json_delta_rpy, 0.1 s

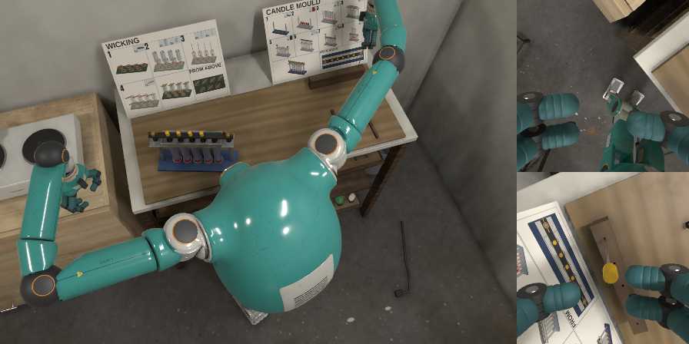R 390 -706 1062, 2 0 -100, -82 58 -1, 30, tips 0 -24 130, 12 23 131, -12 23 130. L 325 399 1124, 1 0 -100, 49 -87 0, 32, tips 0 25 129, 12 -24 131, -12 -24 131. Base. Camera -369 249 2193, 40 -25 -88, -55 -84 -2

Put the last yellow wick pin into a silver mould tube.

{"right": {"position": {"x": -0.2, "y": 0.8, "z": -7.6}}}
